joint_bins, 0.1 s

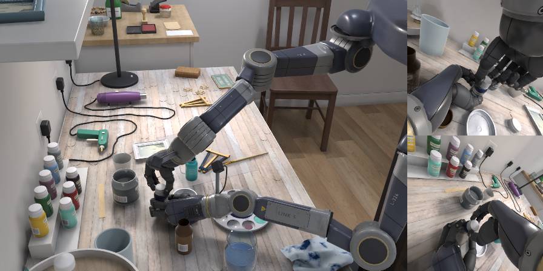R joints -16 86 -104 28 64 -84 100, 659 -5 77, 0 0 -100, 63 -78 0, 24, tips 15 27 124, 24 66 125, 6 66 124, -10 41 65, -21 39 59. L joints 22 31 -60 71 -9 -20 111, 657 -1 36, 46 -79 -41, -87 -49 -3, 29, tips 15 -25 124, 24 -69 125, 6 -69 125, -11 -43 56, -22 -42 51. Torso joints 499. Camera 693 847 768, -14 -84 -53, -99 16 2

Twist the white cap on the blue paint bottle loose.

130 128 128 131 128 129 127 22 128 131 126 128 126 127 128 126 127 128 128 128 128 128 128 128 128 128 128 128 128 128 38 128 128 128 128 128 128 128 128 128 128 128 128 128 128 128 128
